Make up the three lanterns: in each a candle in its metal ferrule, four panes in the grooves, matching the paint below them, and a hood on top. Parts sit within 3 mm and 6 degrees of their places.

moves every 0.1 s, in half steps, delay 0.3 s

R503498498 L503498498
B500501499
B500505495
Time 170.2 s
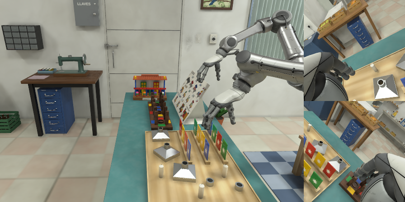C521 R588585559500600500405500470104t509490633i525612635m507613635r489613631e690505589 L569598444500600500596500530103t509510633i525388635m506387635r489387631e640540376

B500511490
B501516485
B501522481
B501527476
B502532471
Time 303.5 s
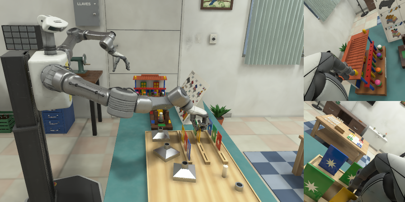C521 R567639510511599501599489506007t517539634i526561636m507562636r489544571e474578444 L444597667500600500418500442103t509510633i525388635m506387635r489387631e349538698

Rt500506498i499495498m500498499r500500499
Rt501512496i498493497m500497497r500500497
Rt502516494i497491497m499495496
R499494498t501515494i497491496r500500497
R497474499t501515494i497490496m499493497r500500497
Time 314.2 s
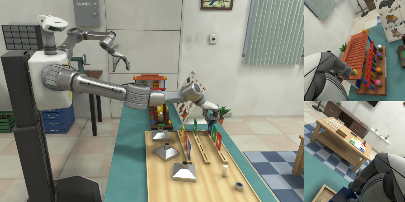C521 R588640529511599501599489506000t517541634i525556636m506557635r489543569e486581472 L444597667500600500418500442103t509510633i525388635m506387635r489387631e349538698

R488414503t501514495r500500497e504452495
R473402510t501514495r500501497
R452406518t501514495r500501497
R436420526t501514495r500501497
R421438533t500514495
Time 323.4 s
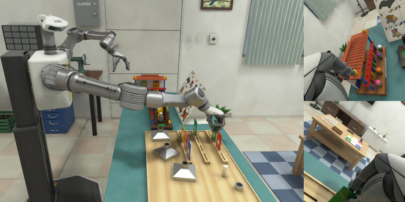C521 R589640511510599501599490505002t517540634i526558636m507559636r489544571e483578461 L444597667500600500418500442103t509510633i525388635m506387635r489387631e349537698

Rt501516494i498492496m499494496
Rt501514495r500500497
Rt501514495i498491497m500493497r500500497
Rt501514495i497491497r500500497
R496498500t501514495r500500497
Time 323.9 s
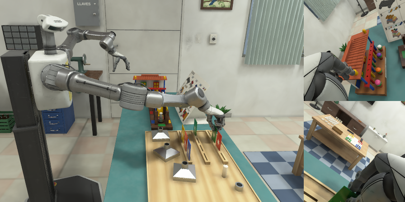C521 R589640511510599501599490505000t517542634i526556636m506557635r489544568e483578461 L444597667500600500418500442103t509510633i525388635m506387635r489387631e349537698

Rt501515495r500501497
R497498499t501515495m499494497r500501497
Rt501515494
R497492499t501515494r500501498
R497468499t501515494
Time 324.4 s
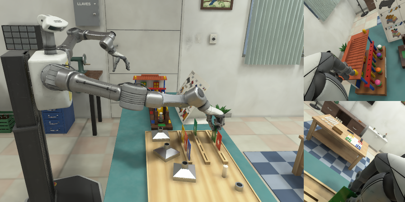C521 R589640511511599501599489505000t517542634i525556636m507557635r489545563e483578461 L444597667500600500418500442103t509510633i525388635m506387635r489387631e349537698

R496438500t501515495r499501499e502462499
R485408507500498500500t501515495
R473396514500492500500t501515494
R455404526500480500500t501515494
R441424534501468502500t500515494
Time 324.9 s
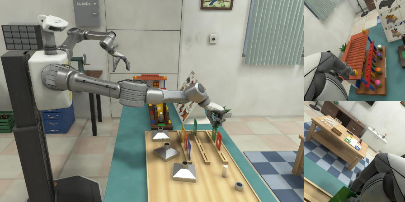C521 R589634511511599501599489505000t517542634i525556636m507557635r489546561e483574460 L444597667500600500418500442103t509510633i525388635m506387635r489387631e349537698

R437446539501462502500t500515495
R437464539501460502500t500515495
R439476538501458502500t500515495
R442482536501458502500t500515494
R444486535501458502500t500515494e490482487
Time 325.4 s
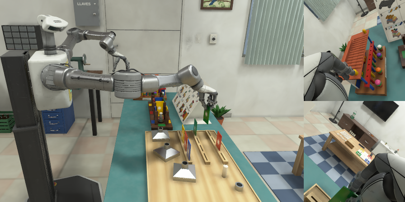C521 R576612519510599503595489528000t517542634i525556636m507557635r489546560e479562452 L444597667500600500418500442103t509510633i525388635m506387635r489387631e349538698

R443490533500458500500t500515494
R445492532500460500500t500515495
R446494534501460502500t500515495
R447496533501458502500t500515495
R447496533501458502500t500515495
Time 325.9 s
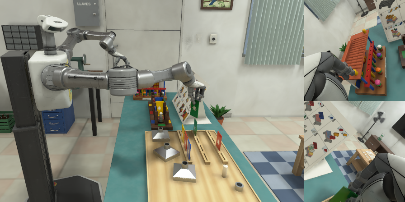C521 R563608528509599506581489558000t517542634i525556636m507557635r489546560e475558446 L444597667500600500418500442103t509510633i525388635m506387635r489387631e349538698

R446496534501458502500t500515494
R446496534501460502500t499515494
R446496534500460500500t499515494
R444496535500458500500t499515495m500495498
R442494536501458502500t499515495
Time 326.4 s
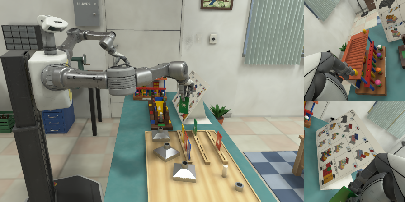C521 R548607538506599509551490585000t517542634i525556636m507557635r489546560e474557445 L444597667500600500418500442103t509510633i525388635m506387635r489387631e349538698

R442496536499460503500t499515495e514504522
R440496540499460503500t499515494m499494497e517506527
R437496542501460502500t499514494e516510525
R432500542500462500500t499514494e516512525
R436510540500470500500t499514494e516514525
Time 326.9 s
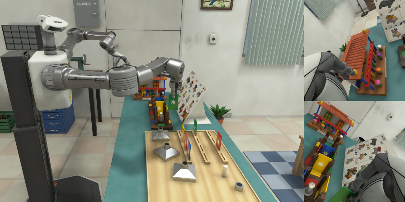C521 R534606547502600510518490598000t517542634i525556636m507557635r489546560e476558447 L444597667500600500418500442103t509510633i525388635m506387635r489387631e349538698

R456524528501484502500t499515495e511516517
R475534513501494502500t499515495
R491524501t499515495
R496508498t499515495
Rt499515495
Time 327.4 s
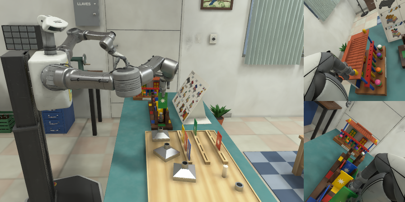C521 R520610557499600510493490599000t517542634i525556636m507557635r489546560e479560452 L444598667500600500418500442103t509510633i525388635m506387635r489387631e349538698

Rt498515495
R500498500t498515495
R502502499503500501500t498515495
R503506498504502502500t498515495
Rt498515494
Rt498515494
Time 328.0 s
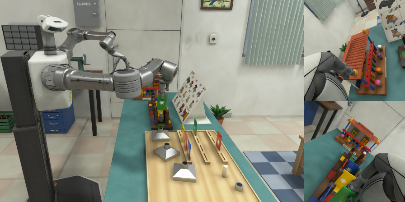C521 R519612557499599510493490599000t517542634i525556636m507557635r489546560e479561452 L444597667500600500418500442103t509510633i525388635m506387635r489387631e349538698

Rt498515494
Rt498515495m500495498
Rt498515495
R497500499501498497500t498515495
R497502499t498515494
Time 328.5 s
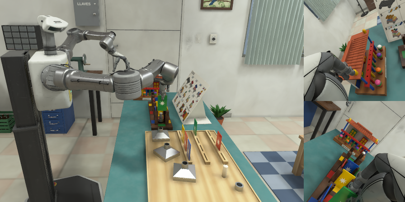C521 R520613557498599512494488599000t517542634i525556636m507557635r489546560e479562452 L444597667500600500418500442103t509510633i525388635m506387635r489387631e349538698

R497508499t498515494
R497512499t498515494
Rt498514494
Rt497514495
Rt497514495
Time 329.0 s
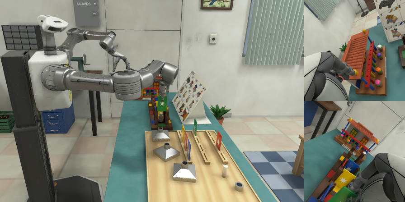C521 R520614557499599512493488599000t517542634i525556636m507557635r489546560e479563452 L444597667500600500418500442103t509510633i525388635m506387635r489387631e349538698

Rt497515495
R499504498t497515495
R499522498t497515495
R498542497t497515494
R498556497t497515494
R497560499t497515494e504528507
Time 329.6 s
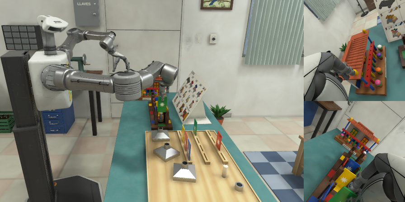C521 R520615557499599512493488599000t517542634i525556636m507557635r489546560e479564452 L444597667500600500418500442103t509510633i525388635m506387635r489387631e349538698

R497562499t497515495e504524507
R497556499t497515495
R499542498t497515495
R499528498t498510496i499494498m499496498
R497514499t499503499i500498499m500499499
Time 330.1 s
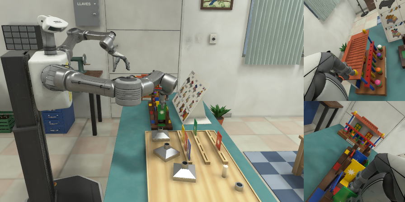C521 R520630557499599512493488599000t517542634i525556636m507557635r489546560e479570452 L444597667500600500418500442103t509510633i525388635m506387635r489387631e349538698

Rt500499500i499500500m500501500
Ri499501500
Rt500499500m500501500
Ri500501500m500501500
Rt500497500i500504500m500503500
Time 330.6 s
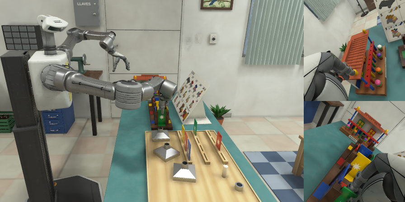C521 R519636557499599512493488599000t517541634i526557636m507558635r489546560e480573453 L444597667500600500418500442103t509510633i525388635m506387635r489387631e349538698

Rt499493500i500509500m500508500r500499503
R499498498t499492500i500510500m500509500r500499506
Rt499495500
Rt500499500r501499506
R499494498i501500499r501499505
